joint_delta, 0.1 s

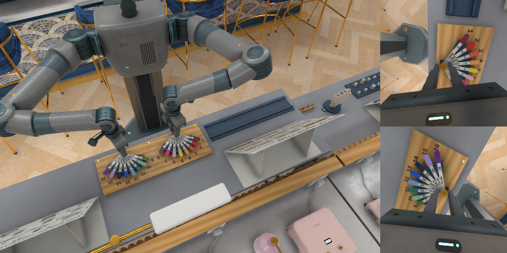R joints 93 42 -97 126 89 -84 150, 482 -171 52, 0 0 -100, -91 -41 0, 31. L joints 106 26 -111 128 92 -70 -150, 445 80 51, 1 0 -100, 94 34 1, 31. Torso joints 765. Base. Camera 1054 -22 1067, -51 15 -85, 27 96 1

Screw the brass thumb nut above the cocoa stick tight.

R499501502500501499309500 L499500500498501499687500 B500500500
